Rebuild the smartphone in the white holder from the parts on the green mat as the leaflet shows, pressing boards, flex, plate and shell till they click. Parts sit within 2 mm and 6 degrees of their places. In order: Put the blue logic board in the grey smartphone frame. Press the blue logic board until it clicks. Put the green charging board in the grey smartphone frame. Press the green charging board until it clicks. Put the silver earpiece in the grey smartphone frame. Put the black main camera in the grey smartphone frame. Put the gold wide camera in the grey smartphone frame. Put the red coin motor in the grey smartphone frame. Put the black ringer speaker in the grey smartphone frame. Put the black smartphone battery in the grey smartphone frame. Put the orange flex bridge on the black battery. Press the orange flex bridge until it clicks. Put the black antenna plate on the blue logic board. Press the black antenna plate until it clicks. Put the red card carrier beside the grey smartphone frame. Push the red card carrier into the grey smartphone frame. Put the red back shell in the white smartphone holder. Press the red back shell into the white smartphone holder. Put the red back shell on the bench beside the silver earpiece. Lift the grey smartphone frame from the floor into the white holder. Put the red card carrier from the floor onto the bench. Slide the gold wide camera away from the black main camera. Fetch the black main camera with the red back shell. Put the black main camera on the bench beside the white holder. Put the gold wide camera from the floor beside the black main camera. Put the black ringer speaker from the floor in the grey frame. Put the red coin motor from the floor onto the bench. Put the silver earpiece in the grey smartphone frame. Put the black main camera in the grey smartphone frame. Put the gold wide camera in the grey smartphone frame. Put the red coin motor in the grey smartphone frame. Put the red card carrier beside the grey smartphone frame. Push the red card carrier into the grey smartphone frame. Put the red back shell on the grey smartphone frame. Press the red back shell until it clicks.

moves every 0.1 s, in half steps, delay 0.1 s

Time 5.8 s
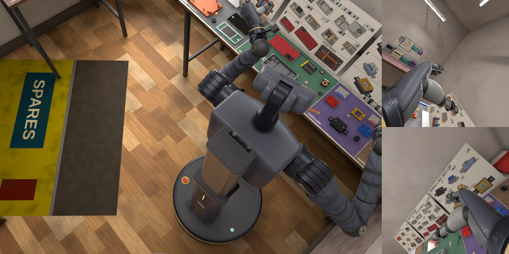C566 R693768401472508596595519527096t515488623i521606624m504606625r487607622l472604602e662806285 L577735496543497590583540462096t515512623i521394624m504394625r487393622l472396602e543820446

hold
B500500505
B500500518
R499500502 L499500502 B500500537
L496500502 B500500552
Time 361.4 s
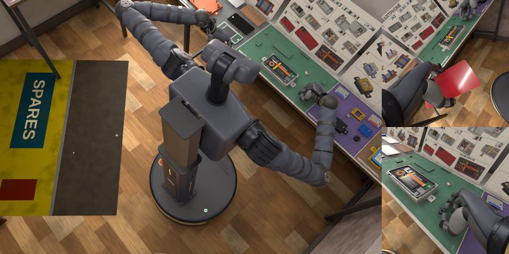C566 R646834440462590522549500587004t517533606i518560608m506544566r490542559l478541553e637808331 L546814486496599485403493478064t515495624i524413625m506418625r490457556l478459551e444757492

hold
hold
hold
R500498500
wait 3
R500506500
R500510500
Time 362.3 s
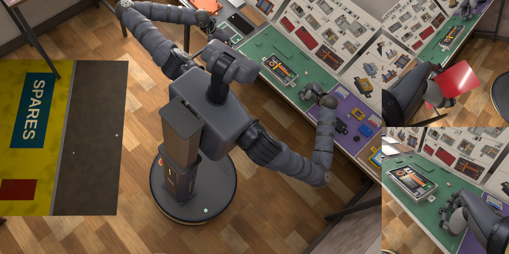C566 R647834440462590522550500587004t517533606i518560608m506544566r490542559l478541553e637808331 L546814486496599485403493478064t515495624i524413625m506418625r490457556l478459551e444757492

R500514500499500502500
R500512500
hold
hold
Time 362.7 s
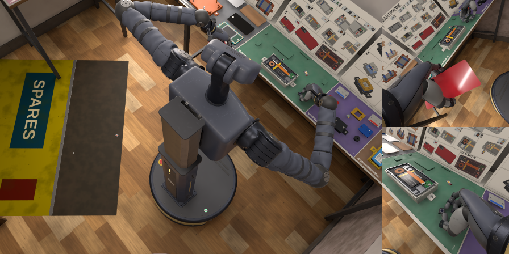C566 R647837440462590521550501587004t517533606i518560608m506544566r490542559l478541553e636809332 L546814486496599485403493478064t515495624i524413625m506418625r490457556l478459551e444757492

hold
Rt500501499i500498499
Rt499500500i500499500
Rt500498500i500502500
Rt500496501i500503500
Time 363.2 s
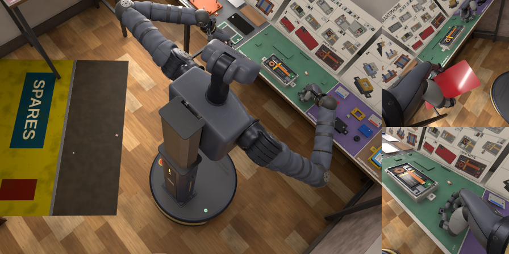C566 R647837440462590521550501587004t517533606i518560608m506544566r490542559l478541553e636809332 L546814486496599485403493478064t515495624i524413625m506418625r490457556l478459551e444757492

Rt500494502i499507500m500500501r500500501l500500501
Rt500495500i499507500m500500504r500498503l500498503
Rm500500506r500498503
Rm500500505r500498503l500500502
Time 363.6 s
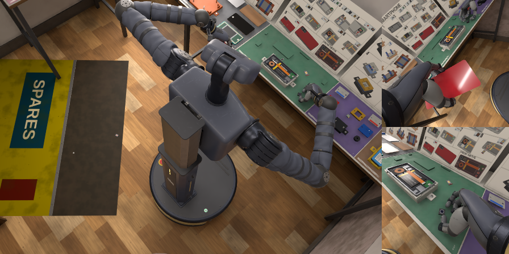C566 R647837440462590521550501587014t517526607i517567608m506543569r490540561l478540555e636809332 L546814486496599485403493478064t515495624i524413625m506418625r490457556l478459551e444757492

Rm500500504r500500502l501500502
Rr500500502
Rr500500502l500500502
Rr500500502l500500502
hold
R500488500r500501501 L510498501500498500500
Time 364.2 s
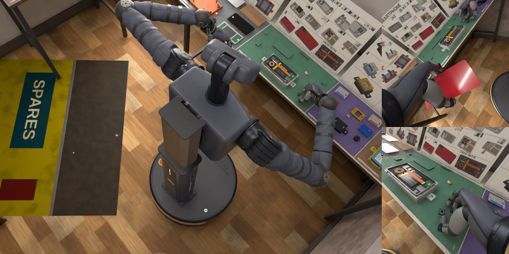C566 R647837440462590521550501587015t517526607i517568608m506543574r490539565l478539559e636809332 L546814486496599485403493478064t515495624i524413625m506418625r490457556l478459551e444757492

R500466500 L526498504500496500500
R495448493e517476493 L549500508501490498500
R489442479500498497500 L570502511503486497500
R477452456497494495500 L587500513503484497500e588572545
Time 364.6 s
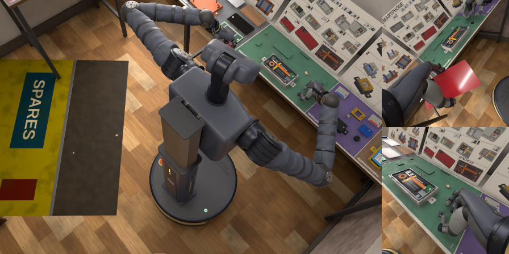C566 R646829439462590521550500587015t517526607i517568608m506543574r490540566l478539559e638806331 L553814487498599485404494473064t515495624i524413625m506418625r490457556l478459551e449763495

R464468431497490492500 L597498514504482498500e605566544
R455484415495488490500 L602498515504480498500
R450490408495486490500 L603498513504480498500
R450492408495486490500 L602500515504480498500
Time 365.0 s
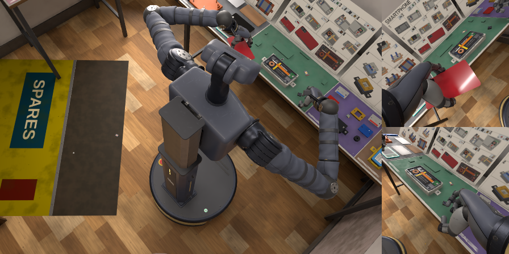C566 R638823424467593516543499590015t517526607i517568608m506543574r490540566l478539559e638800319 L574813491501599487408496461064t515495624i524413625m506418625r490457556l478459551e470777504

R450494408494486489500 L600500516505480497500
R450508411494486489500 L600500516505480497500
R452532418495484490500 L600500514505480497500
R459560437497484492500 L602500515505480497500
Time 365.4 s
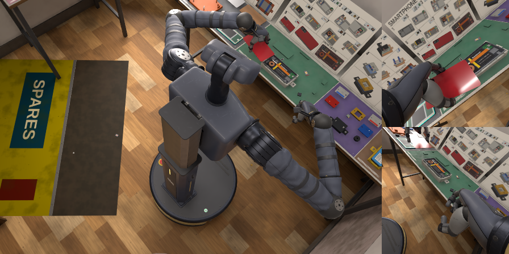C566 R628824405474596510534500594015t517526607i517568608m506543574r490540566l478539559e634788299 L596813494504599490415498447064t515495624i524413625m506418625r490457556l478459551e494785507

R469582459498486493500 L600502516504480498500
R476596476498488493500 L598508519504482498500
R480602483498488493500 L592514523504484498500e582498479
R481600486497488495500 L580524528503488497500e565496480
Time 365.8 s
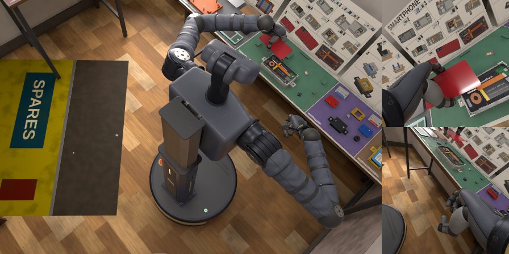C566 R621842396479598506524499597015t517526607i517568608m506543574r490540566l478539559e630783290 L618814498506600493423500436064t515495624i524413625m506418625r490457556l478459551e517787503

R482594487498488496500 L564536533503492497500
R484578488500490494500 L549546535
R489558491 L536552532
R492534493500496497500 L523550523
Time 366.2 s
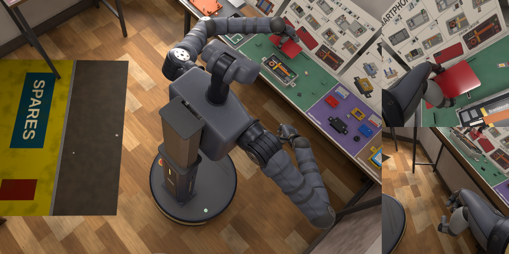C566 R618860393482598503516500599015t517526607i517568608m506543574r490540566l478539559e626791291 L631822504507600495426501432064t515495624i524413625m506418625r490457556l478459551e529788499

R497514497 L511546512
L502534507
hold
hold
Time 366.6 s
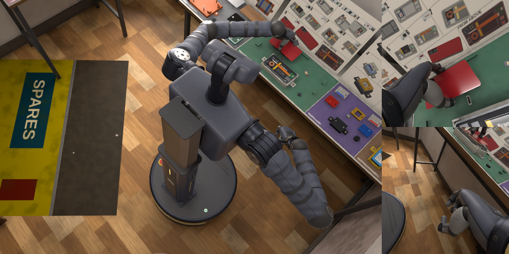C566 R618864393483598503515500599015t517526607i517568608m506543574r490540566l478539559e625793291 L633831507507600495426502433064t515495624i524413625m506418625r490457556l478459551e531791497

hold
hold
L500506500
L500512500
L500516500
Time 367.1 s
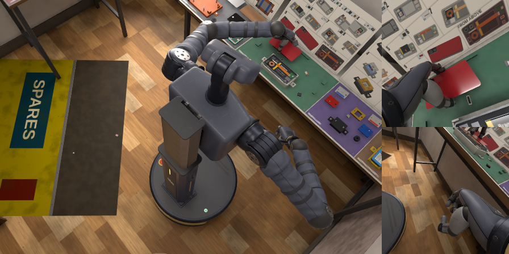C566 R618863393483598503515500599015t517526607i517568608m506543574r490540566l478539559e625793291 L633831507507600495426502432064t515495624i524413625m506418625r490457556l478459551e531791496

L500514500500498500500
L498508499
hold
hold
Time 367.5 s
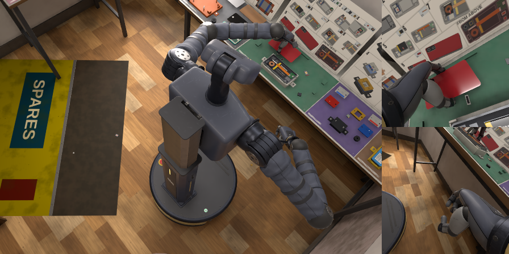C566 R618863393483598503515500599015t517526607i517568608m506543574r490540566l478539559e625793291 L633834506508600495427502432064t515495624i524413625m506418625r490457556l478459551e531793496

hold
Lt500495500i499503500
Lt499500500i500501500
Lt500502500i500499500m500498500
Lt500502500i500497500m500497500
Lt501503500i500496500m500495500
Lt500504500i500496500m500492500r500501502l500501501
